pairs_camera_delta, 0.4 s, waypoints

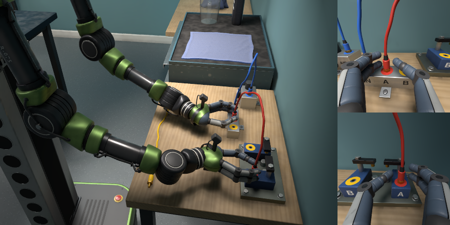R 236 147 817, 98 15 -10, -16 49 -86, 33, tips 0 -10 146, 12 41 147, -12 41 147. L 227 15 1013, 100 8 -3, -8 70 -71, 23, tips 0 6 144, 12 -35 147, -12 -33 147. Base. Camera 688, -1 -80 -61

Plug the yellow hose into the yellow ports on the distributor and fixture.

R: position x=+1 y=+0 z=+0 rotation rx=+0.0 ry=+0.1 rz=-0.2 grip=-2 thumb thumb_x=+0 thumb_y=+3 thumb_z=-2 index index_x=+0 index_y=-1 index_z=-1 middle middle_x=+0 middle_y=+0 middle_z=-1 | L: position x=+0 y=+0 z=+0 rotation rx=+0.0 ry=+0.1 rz=+0.0 grip=-1 thumb thumb_x=+0 thumb_y=+0 thumb_z=+0 index index_x=+0 index_y=+0 index_z=+0 middle middle_x=+0 middle_y=+0 middle_z=+0 | base forward=+0 left=+0 turn_left=+0.0
